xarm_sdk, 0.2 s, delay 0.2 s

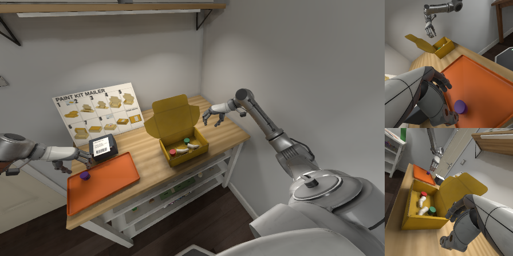R 632 -398 932, 13 21 -97, 50 83 24, 44, tips 14 21 134, 25 81 136, 7 81 135, -11 81 131. L 665 290 888, 0 0 -100, -5 100 0, 58, tips 13 -14 134, 25 -88 136, 7 -88 135, -11 -88 132. Base. Camera 132 -35 1458, 66 -32 -68, -43 -90 0
right.set_servo_cartesian([631.7, -397.5, 932.0, 166.0, 0.1, 148.7])
right.set_gripper_position(358)
right.move_thumb(13.7, 20.9, 134.1)
right.move_index(24.7, 80.9, 135.5)
right.move_middle(6.5, 80.7, 134.8)
right.move_ring(-11.0, 81.2, 131.1)
left.set_servo_cartesian([665.5, 290.1, 887.6, -180.0, -0.2, -177.2])
left.set_gripper_position(476)
left.move_thumb(12.5, -13.6, 134.0)
left.move_index(25.3, -87.5, 135.6)
left.move_middle(7.0, -88.2, 135.1)
left.move_ring(-10.9, -87.9, 131.7)
base.move(0.0, 0.0, 0.0)

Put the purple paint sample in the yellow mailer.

right.set_servo_cartesian([631.2, -398.3, 931.8, 165.9, 0.1, 148.7])
right.move_thumb(14.3, 20.9, 134.2)
right.move_ring(-11.0, 81.3, 131.0)
left.set_servo_cartesian([663.0, 290.5, 875.3, -180.4, -0.4, -177.1])
left.set_gripper_position(442)
left.move_thumb(13.5, -17.6, 134.0)
left.move_index(25.3, -85.5, 135.6)
left.move_middle(7.0, -86.2, 135.1)
left.move_ring(-11.0, -85.9, 131.7)
base.move(-0.1, 0.0, 0.0)
